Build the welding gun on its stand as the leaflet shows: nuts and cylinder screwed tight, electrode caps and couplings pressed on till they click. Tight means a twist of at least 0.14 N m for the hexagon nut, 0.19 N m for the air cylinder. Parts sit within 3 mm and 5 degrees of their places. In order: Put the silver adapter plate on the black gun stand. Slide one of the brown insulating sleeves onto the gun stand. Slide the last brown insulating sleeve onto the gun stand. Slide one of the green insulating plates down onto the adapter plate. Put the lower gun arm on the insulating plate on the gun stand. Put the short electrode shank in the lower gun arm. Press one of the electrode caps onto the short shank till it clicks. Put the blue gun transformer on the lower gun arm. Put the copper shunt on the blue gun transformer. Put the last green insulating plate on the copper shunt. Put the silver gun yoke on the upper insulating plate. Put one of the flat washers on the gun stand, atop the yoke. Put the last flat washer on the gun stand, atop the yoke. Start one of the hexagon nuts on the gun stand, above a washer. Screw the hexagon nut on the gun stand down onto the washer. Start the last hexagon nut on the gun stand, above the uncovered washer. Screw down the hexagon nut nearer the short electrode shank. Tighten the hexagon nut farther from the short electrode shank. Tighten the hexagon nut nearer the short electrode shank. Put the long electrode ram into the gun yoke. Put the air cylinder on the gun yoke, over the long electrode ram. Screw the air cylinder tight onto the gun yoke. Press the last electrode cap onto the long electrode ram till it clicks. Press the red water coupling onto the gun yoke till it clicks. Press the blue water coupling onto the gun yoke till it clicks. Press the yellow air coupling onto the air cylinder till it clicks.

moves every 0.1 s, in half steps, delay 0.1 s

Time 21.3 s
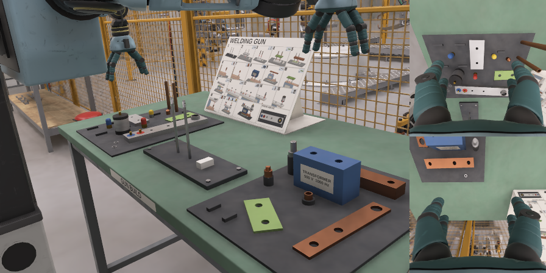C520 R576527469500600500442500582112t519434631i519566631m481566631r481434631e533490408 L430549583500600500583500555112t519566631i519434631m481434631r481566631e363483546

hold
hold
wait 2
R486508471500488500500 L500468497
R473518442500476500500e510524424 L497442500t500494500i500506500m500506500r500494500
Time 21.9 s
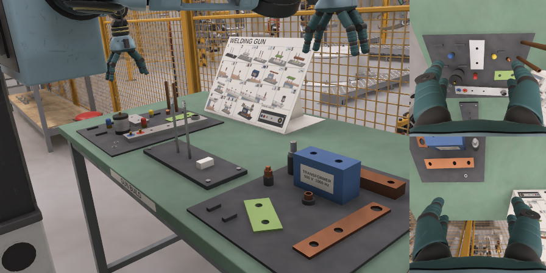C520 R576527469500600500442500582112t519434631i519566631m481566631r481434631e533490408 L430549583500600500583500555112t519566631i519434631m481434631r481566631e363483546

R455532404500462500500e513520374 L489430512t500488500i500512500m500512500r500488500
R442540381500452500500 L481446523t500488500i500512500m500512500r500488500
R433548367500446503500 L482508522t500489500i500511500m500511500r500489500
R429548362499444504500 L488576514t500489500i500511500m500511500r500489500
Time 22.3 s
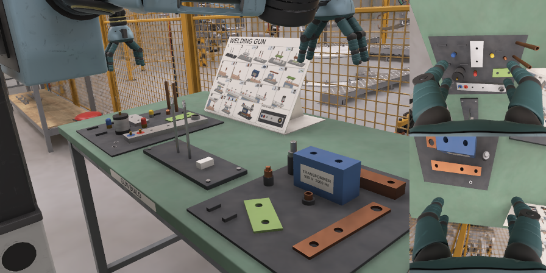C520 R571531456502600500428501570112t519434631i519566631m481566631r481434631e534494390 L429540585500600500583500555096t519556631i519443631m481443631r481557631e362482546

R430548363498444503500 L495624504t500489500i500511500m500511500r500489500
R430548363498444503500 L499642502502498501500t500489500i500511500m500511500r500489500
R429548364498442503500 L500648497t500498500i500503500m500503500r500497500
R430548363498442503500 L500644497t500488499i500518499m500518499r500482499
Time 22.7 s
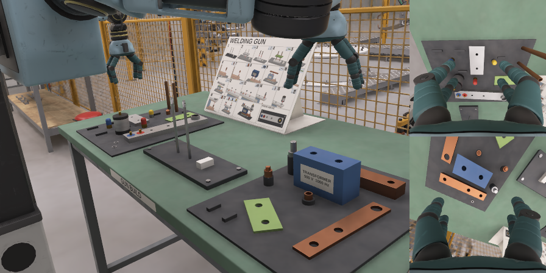C520 R559539434502600501410501543112t519434631i519566631m481566631r481434631e528496364 L428556588500600499583501556072t519543631i519455631m481455631r481545631e365485547

R429546362498442503500 L498624496t500497500i500504500m500504500r500496500
R431546366499444504500 L498598496t500489498i500516498m500516498r500484498
R442538385500452503500 L497560498t500503500i500497500m500497500r500503500
R453530410499464502500 Lt500503500
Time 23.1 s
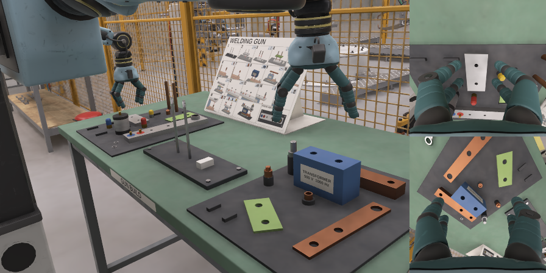C520 R548547411501600500401501511112t519434631i519566631m481566631r481434631e514487342 L428577587499600499583501556054t519536631i519465631m481465631r481535631e369492549

R470518445499478502500
R485508472
hold
hold
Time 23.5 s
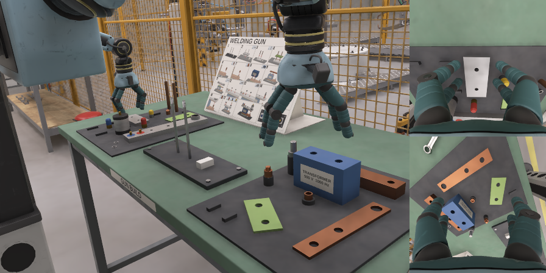C520 R542551400501600500400501494112t519434631i519566631m481566631r481434631e505479335 L427581587500600500583500556060t519538631i519462631m481462631r481538631e370493549

hold
hold
hold
hold
R498498496
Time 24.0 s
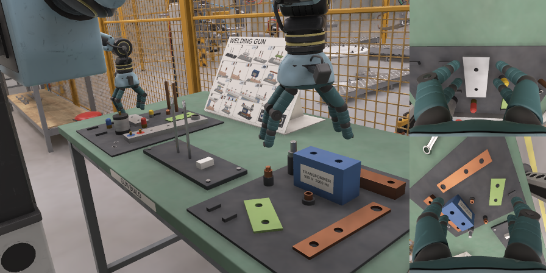C520 R542551400500600500400500494112t519434631i519566631m481566631r481434631e505479334 L427581587500600500583500556060t519538631i519462631m481462631r481538631e370493549

hold
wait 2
R498500499
L498500499
hold
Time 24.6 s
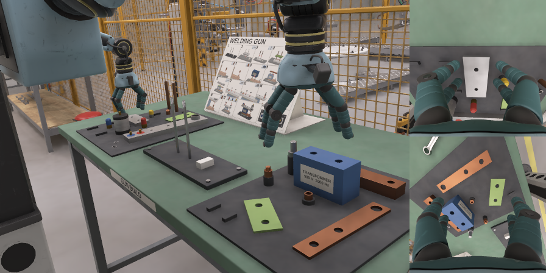C520 R542551399500600500400500494112t519434631i519566631m481566631r481434631e505478334 L428581587500600500583500556060t519538631i519462631m481462631r481538631e370493549

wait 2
L498516496
L496530495500502497500
L496538495
L496534495
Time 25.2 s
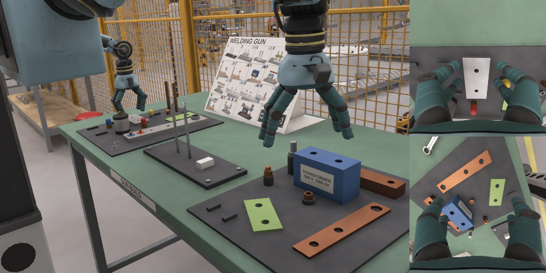C520 R542551399500600500400500494112t519434631i519566631m481566631r481434631e505479334 L427583587500600500583500556060t519538631i519462631m481462631r481538631e371494549

L498526496500500500500
L500516497
L498508499
hold
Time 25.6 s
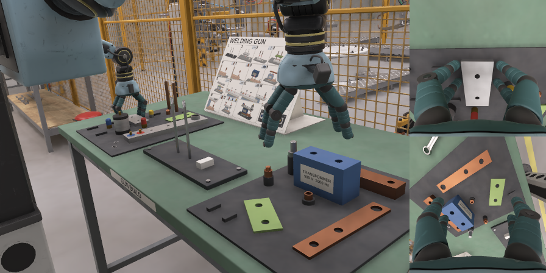C520 R542551399500600500400500494112t519434631i519566631m481566631r481434631e505479334 L427589587500600500583500556060t519538631i519462631m481462631r481538631e372496550

hold
Lt500494500i500506500m500506500r500494500
Lt500488500i500512500m500512500r500488500
Lt500495500i500505500m500504500r500496500
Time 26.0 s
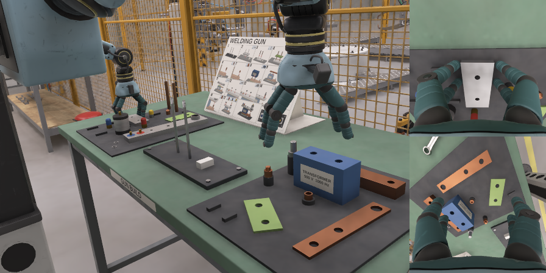C520 R542551399500600500400500494112t519434631i519566631m481566631r481434631e505479334 L427589587500600500583500556056t519536631i519464631m481464631r481536631e372496550

Lt500493499i500513498m500512498r500488498
Lt500483496i500529492m500529492r500472492
Lt500473491i500543483m500543483r500458483
Lt500473491i500542483m500542483
hold
hold
Lt500475492
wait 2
L498492499
L500480497
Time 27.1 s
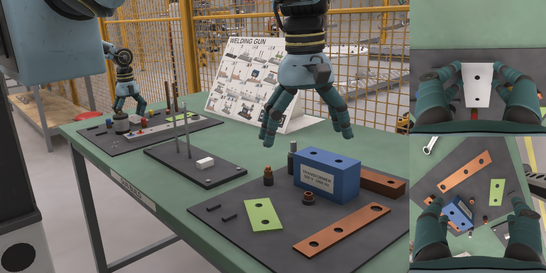C520 R542551399500600500400500494112t519434631i519566631m481566631r481434631e505479334 L427589587500600500583500556049t519532630i519466631m481467631r481532631e372496550

L503450492
L509422480
L524412448
L540416416
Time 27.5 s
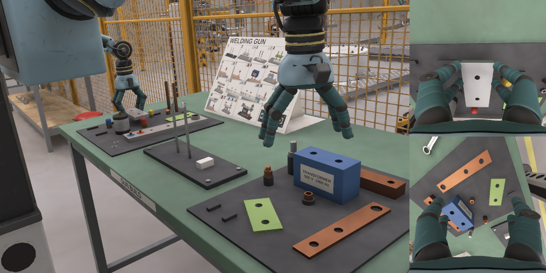C520 R542551400500600500400500494112t519434631i519566631m481566631r481434631e505479334 L428581585500600500583500556049t519532630i519466631m481467631r481532631e370493549

L554428389
L562436377
L567442371497498500500
L566444368
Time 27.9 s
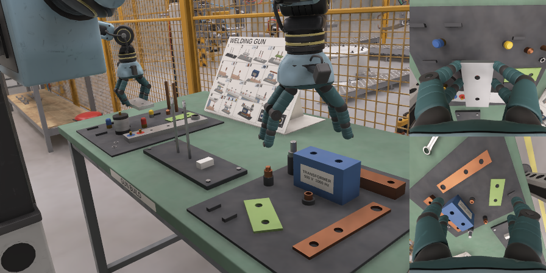C520 R542551399500600500400500494112t519434631i519566631m481566631r481434631e505479334 L437569567500600501583499556049t519532630i519466631m481467631r481532631e367489548

L566444368
L565444367e551524519
L565444367
L566444368
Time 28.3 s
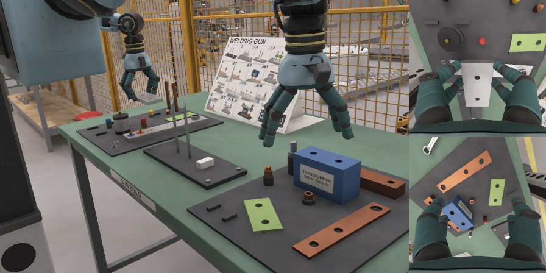C520 R542551399500600500400500494112t519434631i519566631m481566631r481434631e505479334 L449559545500600500582500557049t519532630i519466631m481467631r481532631e372492550

L566444368
L566444368
L566444368
L566444368
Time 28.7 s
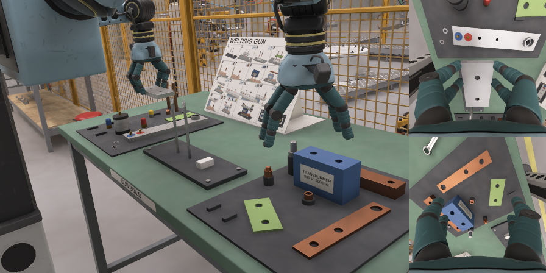C520 R542551399500600500400500494112t519434631i519566631m481566631r481434631e505478334 L460550523500600500582500557049t519532630i519466631m481467631r481532631e388499554

L563444369497498500500e655510485
L562446370e653476481
L556464383e637468472
L548488401500500500500e612470469
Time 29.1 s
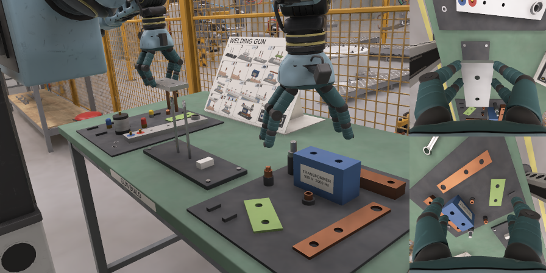C520 R542551399500600500400500494112t519434631i519566631m481566631r481434631e505479334 L472541501499600500582501557049t519532630i519466631m481467631r481532631e413502552

L530520433e567484479
L514540463e531496488
L502538487
hold
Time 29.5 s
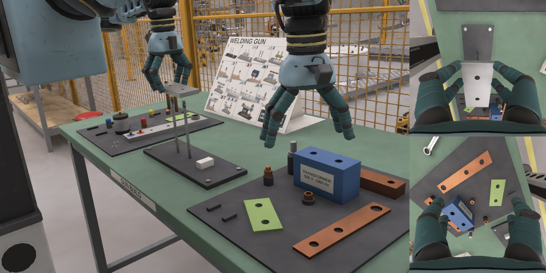C520 R542551399500600500400500494112t519434631i519566631m481566631r481434631e505478334 L477545490499600501582501557049t519532630i519466631m481467631r481532631e428498548

hold
hold
hold
L497498500498500499500
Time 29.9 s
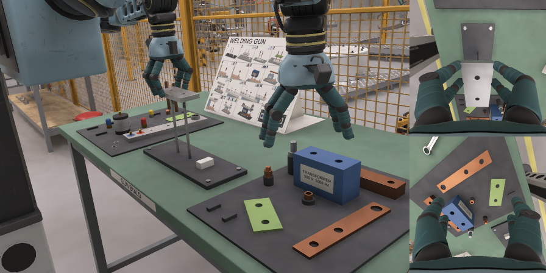C520 R542551399500600500400500494112t519434631i519566631m481566631r481434631e505478334 L477546490499600500582501557049t519532630i519466631m481467631r481532631e428499547

hold
L496498502
hold
hold
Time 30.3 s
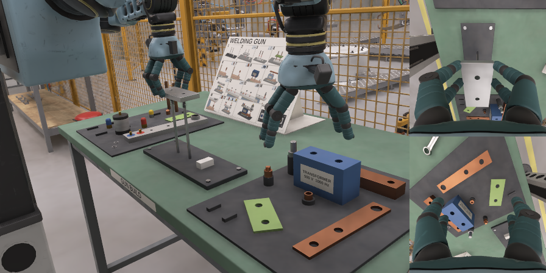C520 R542551399500600500400500494112t519434631i519566631m481566631r481434631e505478334 L477546490499600500582501557049t519532630i519466631m481467631r481532631e428499548

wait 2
L496498502498500499500
L495500504496500499500
L495508504
L493514503
L496516502
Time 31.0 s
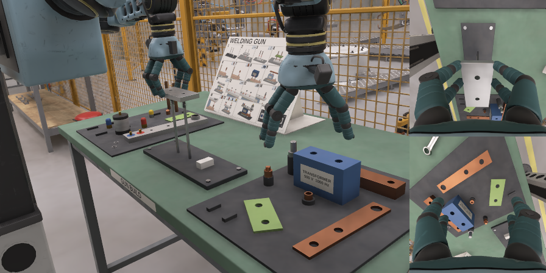C520 R542551399500600500400500494112t519434631i519566631m481566631r481434631e505478334 L477547490499600498582501557049t519532630i519466631m481467631r481532631e427499548

L497512500
L497508500
hold
hold
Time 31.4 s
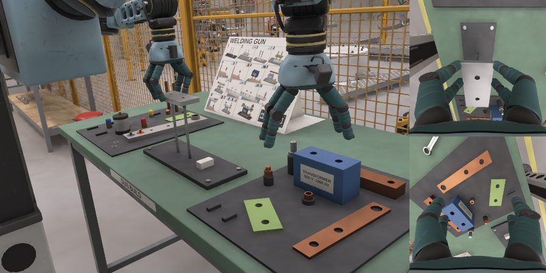C520 R542551399500600500400500494112t519434631i519566631m481566631r481434631e505478334 L477549490499600498582502557049t519532630i519466631m481467631r481532631e426500548

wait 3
L496498502
L495498504
hold
hold
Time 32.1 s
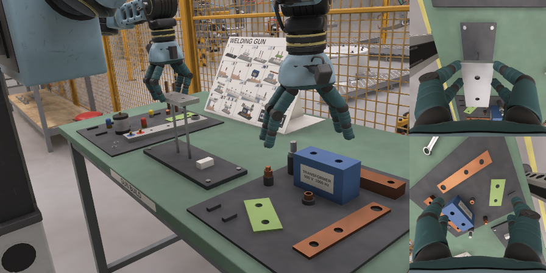C520 R542551399500600500400500494112t519434631i519566631m481566631r481434631e505478334 L477550490499600498582502557049t519532630i519466631m481467631r481532631e426500548

hold
L495514504t500478494i500538485m500538485r500464486
L495528504t500482496i500533489m500533489r500469490
L495540504495500497500t500485497i500528491m500528491r500474492
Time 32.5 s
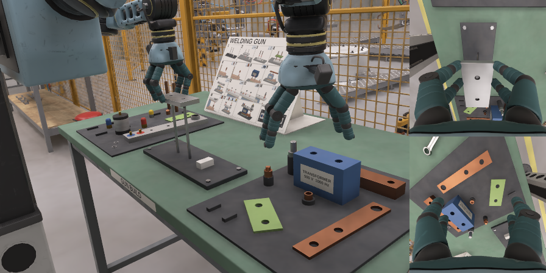C520 R542551399500600500400500494112t519434631i519566631m481566631r481434631e505478334 L477551490499600498582502557049t519532630i519466631m481467631r481532631e425501548

L494542505492500494500t500487498i500525493m500525493r500477494
L494538505482500487500t500488498i500523494m500523494r500479495
L493534507475500480500t500489498i500521495m500521495r500480495
L491530509468500475500t500489499i500519496m500519496r500481496
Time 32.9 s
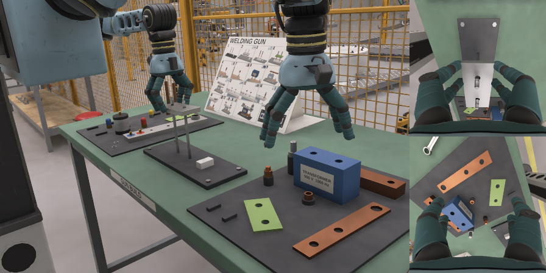C520 R542551399500600500400500494112t519434631i519566631m481566631r481434631e505478334 L477557491502600493582502557050t518533631i519467631m481467631r481533631e421504549

L490528510464500475500t500490499i500518496r500482496
L489532512464500475500m500518496r500483496
L489538512466500476500t500490499i500517497m500517496
L489546512469500478500t500490499i500516497r500483497
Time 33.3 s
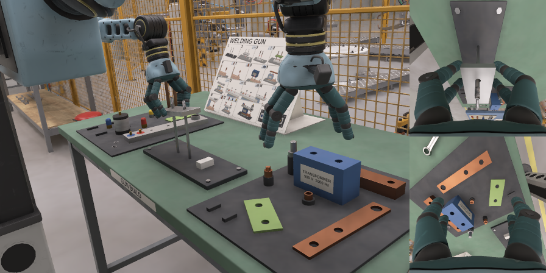C520 R542551399500600500400500494112t519434631i519566631m481566631r481434631e505478334 L476562491518594472583501556050t518533631i519467631m481467631r481534631e407506552

L492544511475498480500
L491548509483500486500
L494554505t500497500i500506499m500518496r500482497
L494562505
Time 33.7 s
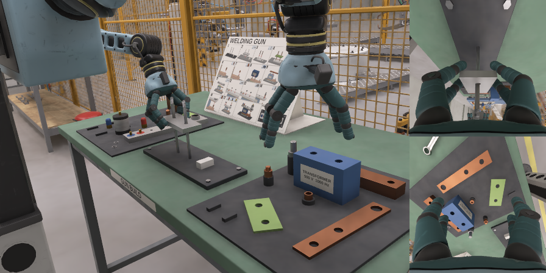C520 R542551399500600500400500494112t519434631i519566631m481566631r481434631e505479334 L476570491527587459583501556038t518528631i519474630m481467631r481534631e396508552

L497564505t500497499
L495558507r500482496
L495550507i500504499e509512494
L495538504m500517496
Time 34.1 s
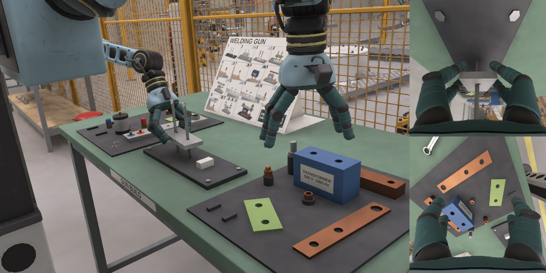C520 R542551399500600500400500494112t519434631i519566631m481566631r481434631e505479334 L476580492527587458583501556037t518528630i519475630m481467631r481534631e396512550

L495528504r500483497
L495518504
L494510505
hold
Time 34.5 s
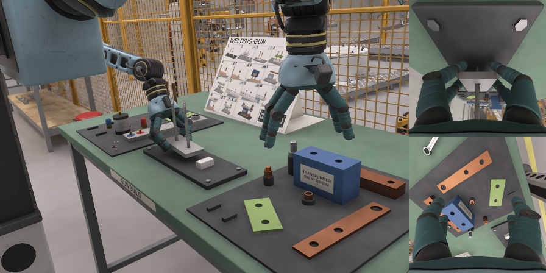C520 R542551399500600500400500494112t519434631i519566631m481566631r481434631e505479334 L476585491527587458583501556037t518527630i519475630m481467631r481534631e397513549

L497502505
hold
Lr500482496
hold
hold
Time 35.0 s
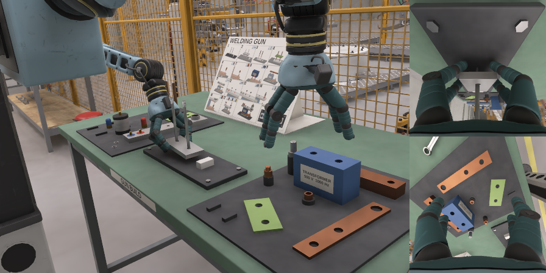C520 R542551399500600500400500494112t519434631i519566631m481566631r481434631e505479334 L476585491527587459583501556036t518527630i519475630m481467631r481534631e397514549

Lt500499500i500502500m500509499r500491499
Lt500501500i500501500m500501500r500501500
Lt500502500i500498500m500498500r500502500
Lt500505500i500496500m500496500r500504500
Lt500510501i500488501m500493500r500507500
L497500500t500512501i500486501m500493500
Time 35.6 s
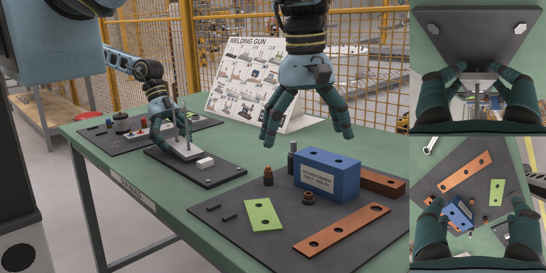C520 R542551399500600500400500494112t519434631i519566631m481566631r481434631e505479334 L476585492527587459583501556039t518529630i519474630m481464631r481536631e397513549

Lt500511501i500485501m500497500r500501500
Lt501508501i500489500m500501500
L498498499t501505500i500492500
L498492499t501501500i500499500
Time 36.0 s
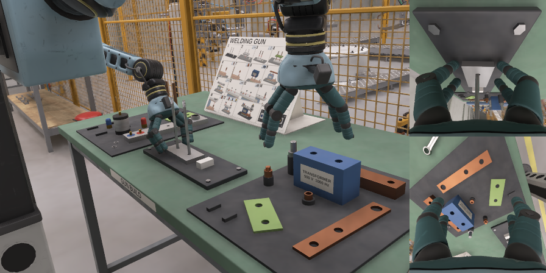C520 R542551399500600500400500494112t519434631i519566631m481566631r481434631e505479334 L476585492527587459583501556066t518541631i519459631m481460631r481540631e397513549

L497480500t500493500i500511500m500508500r500492500
L497464500t500487499i500520498m500514498r500486498
L497462500t500486499i500521498m500517498r500483498
L498474499t500502500i500497500m500495500r500505500
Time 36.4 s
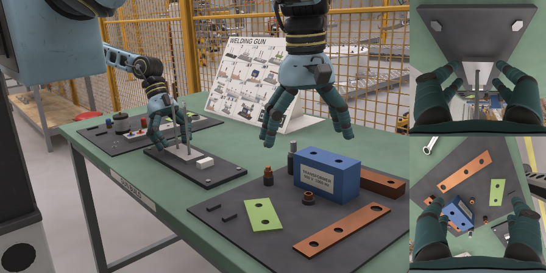C520 R542551399500600500400500494112t519434631i519566631m481566631r481434631e505479334 L476583492527587459583501556056t519536631i519464631m481466631r481534631e396512550

hold
hold
hold
hold
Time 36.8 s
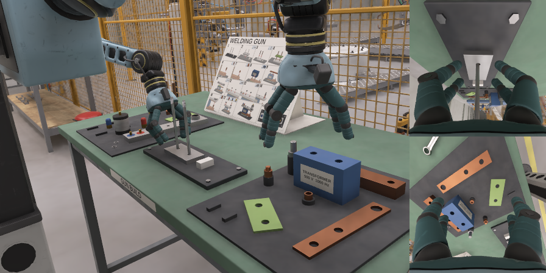C520 R542551399500600500400500494112t519434631i519566631m481566631r481434631e505479334 L476579492527587459583501556057t519537631i519464631m481464631r481536631e396511550

L495492531503500502500
L495482565508498506500t500494500i500506500m500506500r500494500
L494472609513498509500t500488500i500512500m500512500r500488500
L493466635516500512500t500488500i500512500m500512500r500488500
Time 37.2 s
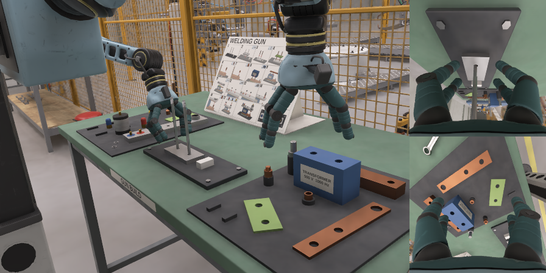C520 R542551399500600500400500494112t519434631i519566631m481566631r481434631e505478334 L476578496526588460583501556059t519537631i519462631m481462631r481538631e395510551

L492460653518500513500t500488500i500512500m500512500r500488500
L491458658518500513500t500497499i500505499m500505499r500495499
L493458659521500512500t500488497i500518495m500518495r500482495
L491458658520500514500t500497499i500504499m500505499r500495499
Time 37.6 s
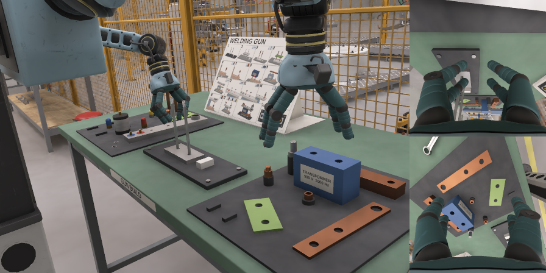C520 R542551399500600500400500494112t519434631i519566631m481566631r481434631e505478334 L475572521520593469582501557032t519523631i519475631m481475631r481525631e391502553

L492458661520500514500t500488496i500517494m500518494r500482494
L492458661520500514500t500503502i500496502m500496502r500504502
L492458661521500512500t500495499i500508498m500508498r500492498
L493458659521498512500t500506503i500492504m500492504r500509504e534478507
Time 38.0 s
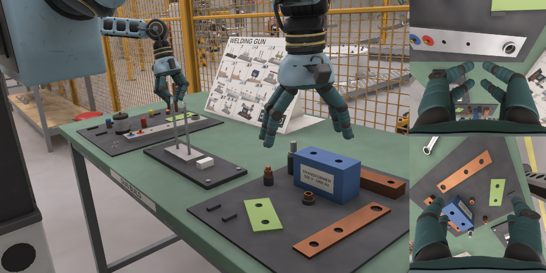C520 R542551399500600500400500494112t519434631i519566631m481566631r481434631e505478334 L473566548513597479582501557012t519515628i519487627m481488628r481512628e391498554

L493458659521498512500r500506502
L493458659522500513500
L491460658522500513500i500496501m500496501r500504501
L491466651521500512500
